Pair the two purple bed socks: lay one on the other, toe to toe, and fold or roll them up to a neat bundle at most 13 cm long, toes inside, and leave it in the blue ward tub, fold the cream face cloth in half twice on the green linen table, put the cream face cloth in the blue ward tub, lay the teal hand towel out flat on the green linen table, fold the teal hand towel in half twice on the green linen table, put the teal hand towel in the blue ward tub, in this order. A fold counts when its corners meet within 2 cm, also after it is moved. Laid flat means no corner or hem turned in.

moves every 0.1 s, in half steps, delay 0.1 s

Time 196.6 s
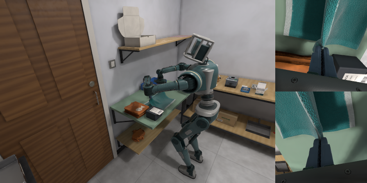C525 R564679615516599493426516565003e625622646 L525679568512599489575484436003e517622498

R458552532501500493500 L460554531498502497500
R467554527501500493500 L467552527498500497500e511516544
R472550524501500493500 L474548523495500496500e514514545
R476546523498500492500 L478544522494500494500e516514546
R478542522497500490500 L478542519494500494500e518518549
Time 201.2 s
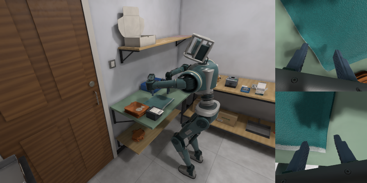C525 R580684602500600501543500590052e637628651 L533684599500600500514500401052e523623524

R523498471500534500500e496504497 L525498516499516498500
R508500489499512498500
hold
hold
B500499500
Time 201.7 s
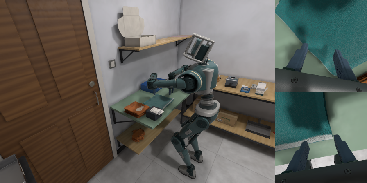C525 R585684595500600500566500575052e637630650 L538683603500600499501499400052e526623529

B502495499
B505489498
L501500502500502500500 B507486498
B505489499
hold
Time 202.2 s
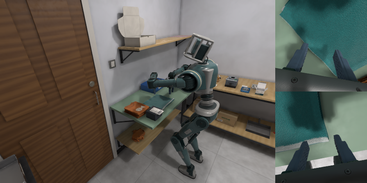C525 R587684600500600500566500575052e638630654 L540683607500600499500499400052e527623533

hold
hold
hold
hold
L518500520500524500500
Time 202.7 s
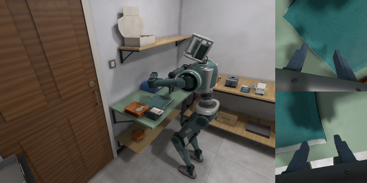C525 R587684601500600500566500575052e639630655 L540683608500600499500499400052e527623534

L535502542500546500500
R501500502 L543504552500554500500
L542504550500554500500
R500502500 L541504548500554500500
R501510502498500501500 L540512547500552500500
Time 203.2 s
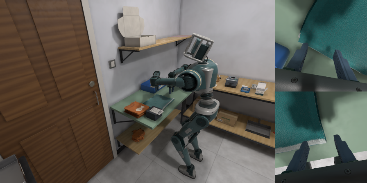C525 R587684601500600500566500575052e639630655 L550684620500600499458499409052e534623545

R502536503496498505500 L532538537497542502500
R503560505492498507500 L519562522494526506500
R502568503494500506500 L509566511494514506500
R502562503497500504500 L502560503496504505500
R503556501 L499554498e516522505
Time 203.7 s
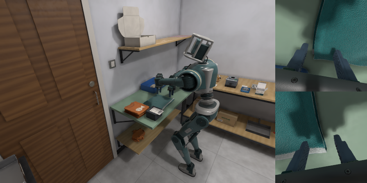C525 R588697602497600496566506575052e644636655 L556697627496600495434494425052e545628556

R500548500498500501500 L499546498e511516503
R499528498 L500526500
R500508500 L500508500
hold
hold
